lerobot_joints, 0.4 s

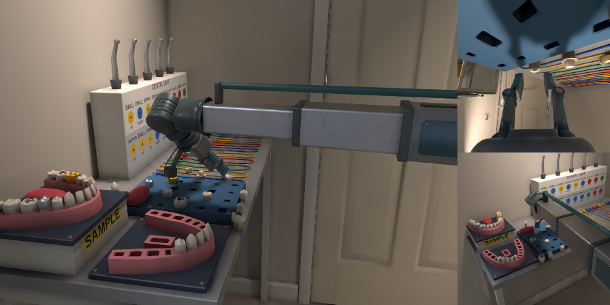R joints 8 90 169 173 -40 -107 -71, 758 -243 908, -38 -57 -73, 84 -55 -1, 36. Torso joints 584. Base. Camera 538 674 1241, 19 -94 -30, -98 -20 -1
{"j1.pos": 8.2, "j2.pos": 90.0, "j3.pos": 169.0, "j4.pos": 172.6, "j5.pos": -39.9, "j6.pos": -107.1, "j7.pos": -71.3, "grip.pos": 37, "t1.pos": 584.1, "forward.pos": 0.0, "left.pos": 0.0, "turn_left.pos": 0.0}

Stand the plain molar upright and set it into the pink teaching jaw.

{"j1.pos": 8.9, "j2.pos": 88.8, "j3.pos": 166.1, "j4.pos": 169.6, "j5.pos": -41.2, "j6.pos": -105.2, "j7.pos": -71.8, "grip.pos": 37, "t1.pos": 584.1, "forward.pos": 0.0, "left.pos": 0.0, "turn_left.pos": 0.0}
